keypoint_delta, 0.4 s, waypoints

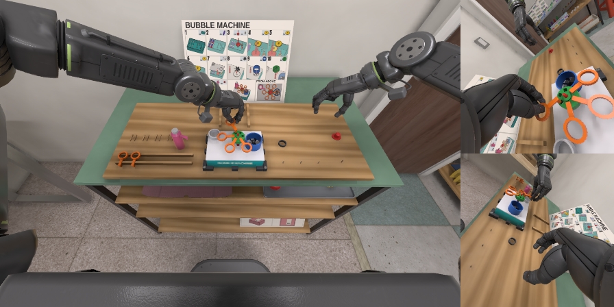R 288 363 411, -1 100 0, -93 -1 37, 46, tips 13 10 104, 20 69 105, 5 69 106, -8 34 56, -18 34 49. L 11 391 404, 8 99 12, -91 12 -41, 0, tips 12 -35 105, 20 -45 105, 5 -46 105, -9 -35 49, -18 -34 45. Base. Head 0 54. Camera 523, 0 82 58, 100 0 0

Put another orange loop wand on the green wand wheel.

R501500500503500498495500502t500500500i500500500m500500500r500500500l500500500 L498506496499500505506497510t500495499i499503499m500502499r500500500l500500500 B500500500
